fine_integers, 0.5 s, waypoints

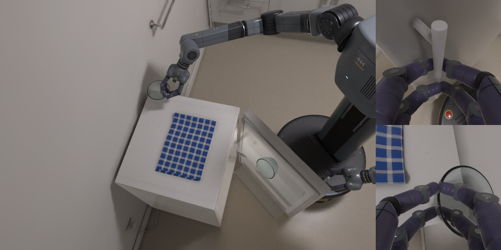R 729 -547 438, 65 7 -76, 56 -72 41, 0, tips 23 -7 175, 22 10 175, -22 7 175, -22 -10 175. L 270 195 209, 65 -40 -65, -53 -85 0, 0, tips 22 5 175, 22 -4 175, -22 -2 172, -22 9 177. Camera 854 271 1741, -9 -42 -90, -87 47 -13
72884,-54696,43846,25602,10746,9846,0,2270,-695,17476,2211,994,17545,-2211,672,17484,-2211,-977,17483,27031,19504,20925,25594,-7274,11788,0,2227,514,17490,2211,-431,17518,-2211,-191,17239,-2211,948,17669

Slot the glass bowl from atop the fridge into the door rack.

69610,-47134,46201,27376,11412,10495,0,2251,1668,16098,2211,-2799,15153,-2211,-2728,15288,-2211,2578,15396,26999,19712,20890,25556,-7257,11899,0,2237,-1936,15993,2211,3217,15077,-2211,3055,15185,-2211,-3113,15060
